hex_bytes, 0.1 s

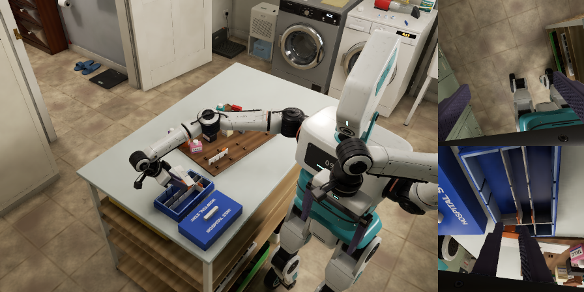R -146 1138 1055, 50 80 34, -56 0 83, 25. L 284 776 559, 0 100 0, -68 0 74, 128. Base. Camera 1259, 1 66 75, 100 -1 0

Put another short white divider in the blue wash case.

7F97EF7EB7E29077CCFFF800800800800800800000800800800
